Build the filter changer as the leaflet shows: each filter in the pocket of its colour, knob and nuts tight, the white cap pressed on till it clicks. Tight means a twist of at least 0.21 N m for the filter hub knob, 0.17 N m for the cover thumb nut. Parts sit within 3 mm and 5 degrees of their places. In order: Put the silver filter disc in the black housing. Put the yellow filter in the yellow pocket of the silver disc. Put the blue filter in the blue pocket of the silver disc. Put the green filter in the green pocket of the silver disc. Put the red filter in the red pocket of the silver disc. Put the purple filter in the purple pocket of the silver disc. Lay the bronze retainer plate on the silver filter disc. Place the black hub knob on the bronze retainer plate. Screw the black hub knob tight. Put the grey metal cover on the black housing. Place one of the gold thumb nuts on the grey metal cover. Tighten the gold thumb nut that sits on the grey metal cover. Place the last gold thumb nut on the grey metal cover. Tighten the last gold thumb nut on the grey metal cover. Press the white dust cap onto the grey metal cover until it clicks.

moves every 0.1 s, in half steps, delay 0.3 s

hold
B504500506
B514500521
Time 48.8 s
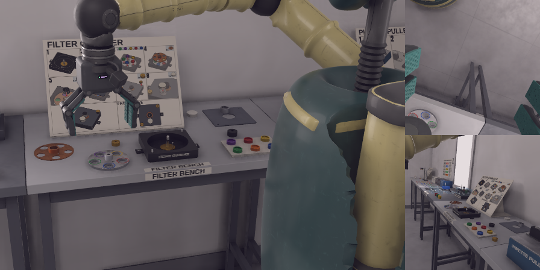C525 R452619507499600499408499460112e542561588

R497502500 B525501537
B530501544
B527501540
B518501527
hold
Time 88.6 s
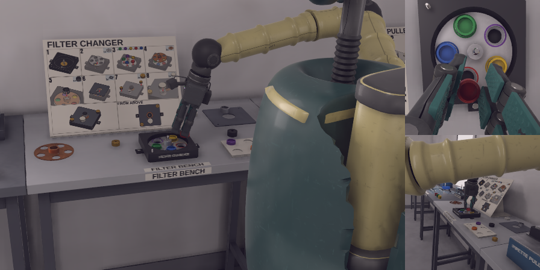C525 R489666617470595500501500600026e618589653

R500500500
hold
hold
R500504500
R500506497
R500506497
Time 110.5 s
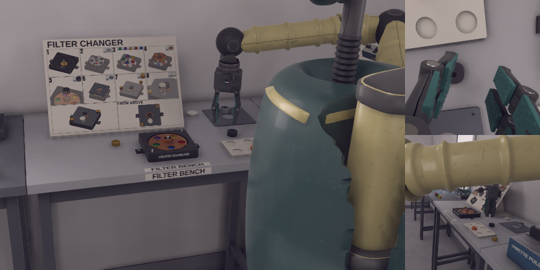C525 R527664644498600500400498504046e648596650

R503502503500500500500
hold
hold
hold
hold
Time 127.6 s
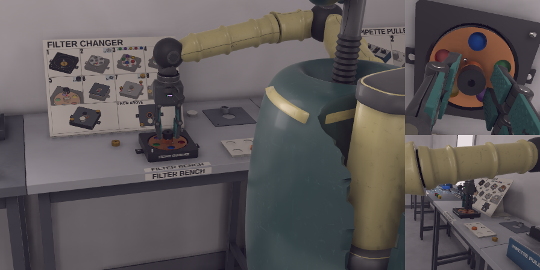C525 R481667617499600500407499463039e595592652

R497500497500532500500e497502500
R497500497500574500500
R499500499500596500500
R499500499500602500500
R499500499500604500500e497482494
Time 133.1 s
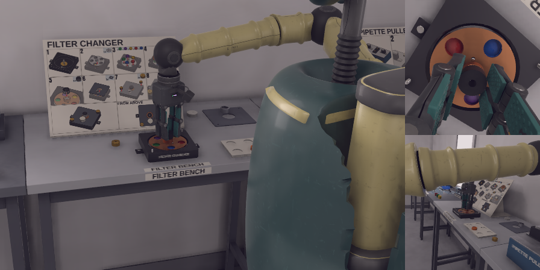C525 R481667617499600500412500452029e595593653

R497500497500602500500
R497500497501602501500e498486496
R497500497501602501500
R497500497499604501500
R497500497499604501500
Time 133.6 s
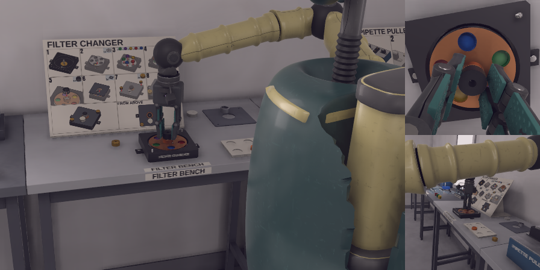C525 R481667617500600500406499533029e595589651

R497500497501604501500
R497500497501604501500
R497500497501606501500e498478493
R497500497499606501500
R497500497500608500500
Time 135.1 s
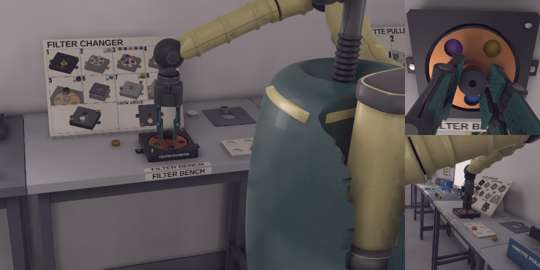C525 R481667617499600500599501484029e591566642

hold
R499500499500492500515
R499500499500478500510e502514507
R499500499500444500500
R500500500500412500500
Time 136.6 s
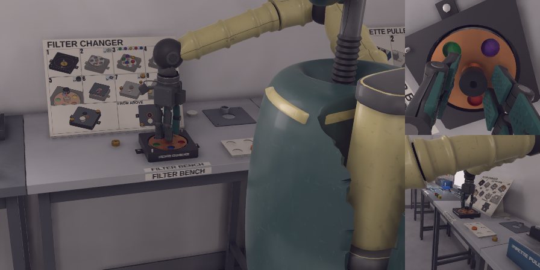C525 R481667617499600500508500600039e594580648

R500500500500394500500
R500502500500398500500e503528508
R500500500500398500500
R500500500499400499500
R499498499500398500500
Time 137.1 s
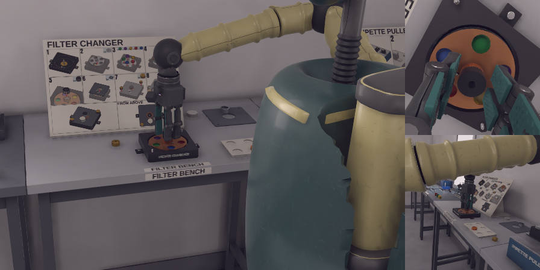C525 R481667617499600500428499570039e595587651

R499500499500400500500e500522506
R500502500501400499500
R500502500500398500500
R500500497500398500487e503520506
R501498499500432500500
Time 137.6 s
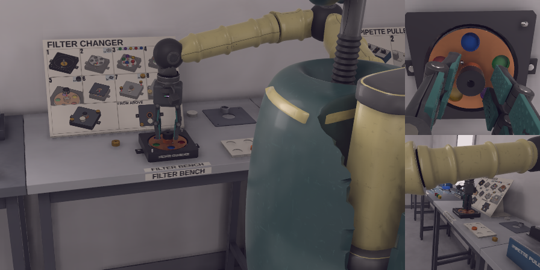C525 R481668617499600500402499482039e595592652

R500500500500480500500
R497500497500530500500
R497500497500574500500
R497500497500596500500e496486496
R497500497500604500500
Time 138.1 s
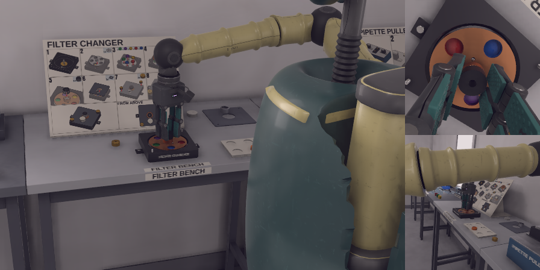C525 R481667617499600500416499445029e596594653

R497500497500602500500
R497500497501602501500
R497500497501604501500e497482494
R497500497500604500500
R499500499499604501500
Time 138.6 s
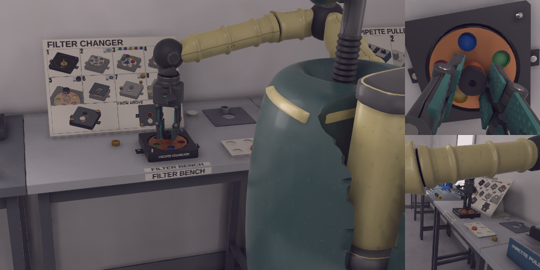C525 R481668617499600500406499533029e595589651

R497500497499604501500
R499500499500606500500
R499500499500608500500e494478492
R499500499501606501500
R499500499501606501500
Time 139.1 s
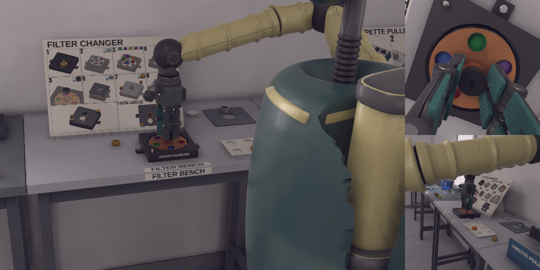C525 R481668617500600500484500599029e594583649

R499500499500608500500
R499500499500606500500e495476490
R499500499500606500500
R499500499501606501500
R499500499501606501500
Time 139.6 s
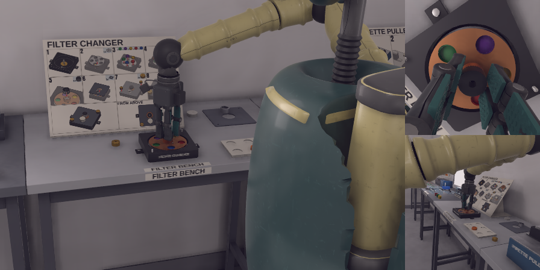C525 R481668617500600500567500574029e593576647

R497500497500606500500
R497498497500604500500e491468483
R499498499500592500500
R499498499500552500500
R499498499500516500500
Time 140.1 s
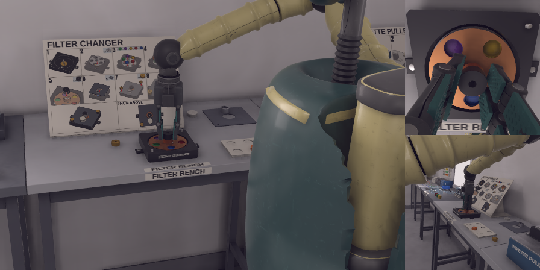C525 R481668617499600500599501483029e591567643

hold
hold
R497498497500492500510
R497500497500478500500
R499500499500444500500
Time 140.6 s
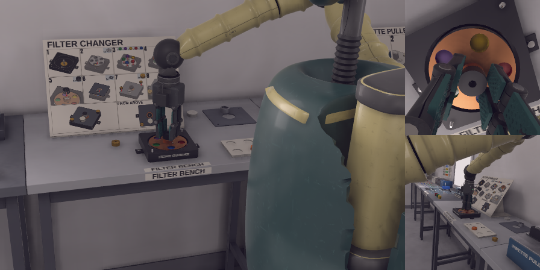C525 R481668617499600500592501461029e590564641

R500500500500412500500
R501500501500398500500
R500500500500394500500e511540521
R500500500500394500500
R500500500500394500500
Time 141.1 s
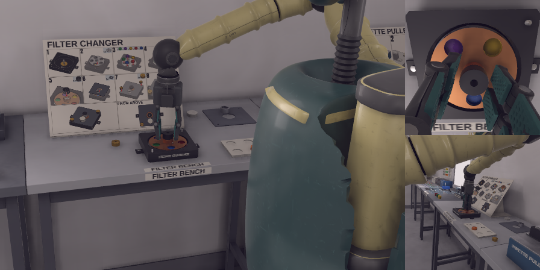C525 R481668617499600500598501519039e591570644

R499500499500394500500
R499500499500396500500
R500500500500396500500e503534511
R500500500500394500500
R500502500500394500500
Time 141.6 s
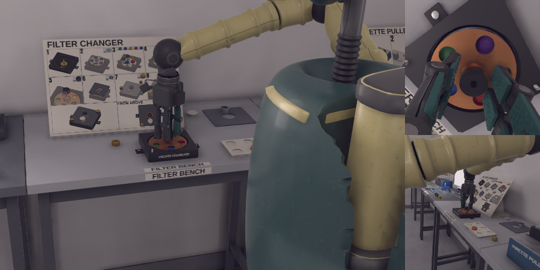C525 R480668617499600500528500596039e593578648

R500500500500396500500
R501500499499396499500
R500500500500398500500e502526507
R500500500500398500500
R500500500500400500500
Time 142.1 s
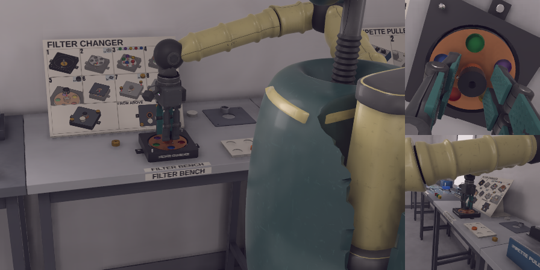C525 R481667617499600500435500576039e595586650

R499498499500400500500e500522506
R499500499501400499500
R500502500500400500500
R500500500500400500500
R500500500500400500483e499520504
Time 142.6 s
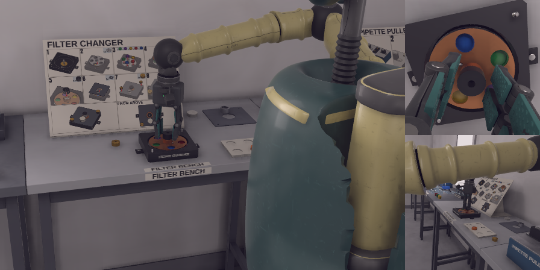C525 R481668617499600500400499491039e595592652

R499500499500432500500
R499502499500480500500
R497500497500530500500
R497500497500572500500
R497500497500596500493e500486497
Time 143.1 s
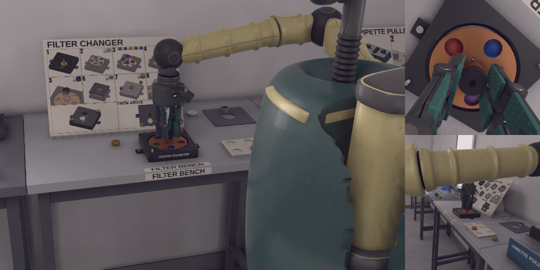C525 R481668617499600500419499441029e595595653

R497500497500602500504
R497500497500604500500
R497500497500602500500
R497500497500604500500e497482494
R497500497500606500500
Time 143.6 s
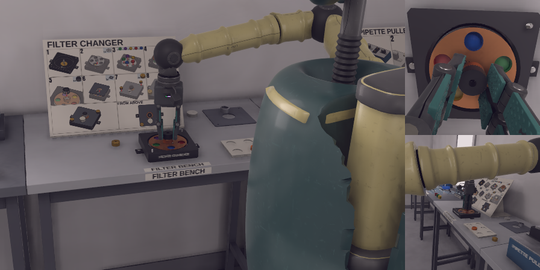C525 R481668617499600500403499524028e595591652

R497500497500606500500
R497500497500606500500e493480493
R497500497500608500500
R497500497500608500500
R496500499500608500500
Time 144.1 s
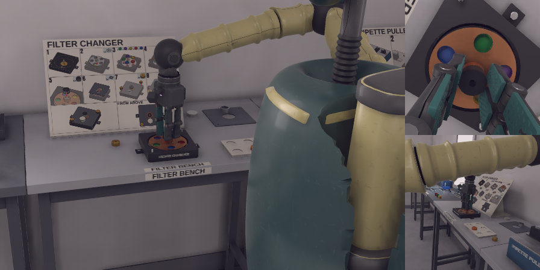C525 R481668617499600500466500594028e595585650

R496500499500608500500e492474490
R496500499501608501500
R496500499501590501500
R496500499500558500500
R496500499500532500500
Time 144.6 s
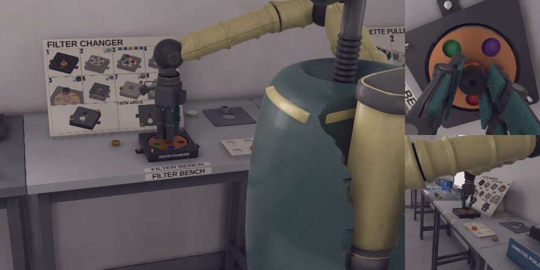C525 R481668617499600500559501581028e593578648

hold
hold
R497500500501504501500
R497500500501516501500
R497500500501528501500
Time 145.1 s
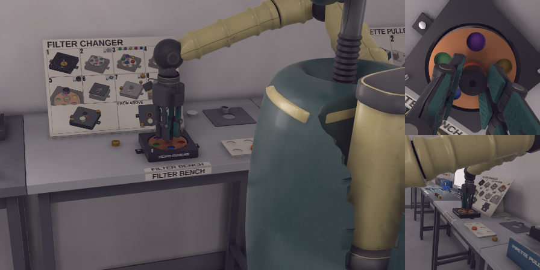C525 R481668617499600500574501568028e593575647

R496500499500534500500e497494497
R496500499500536500500
R497500500501536501500
R497500500501536501500
R497500500500536500500
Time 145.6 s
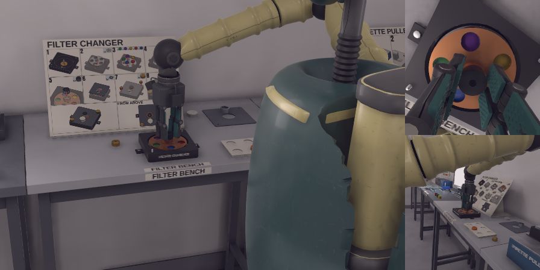C525 R481668617499600500587501549028e592574646

R497500500500536500500
R497500500500536500500
R497500500501536501500
R497498500501536501500e497492494
R499498499500534500500
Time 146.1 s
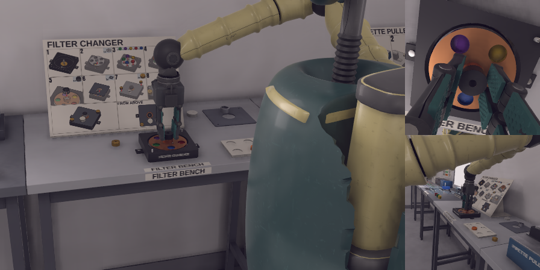C525 R481668617499600500599501516028e592571645

R499498499500528500500
R499498499500520500500
R499498499500516500500
R499498499500514500500
R499498499500514500500
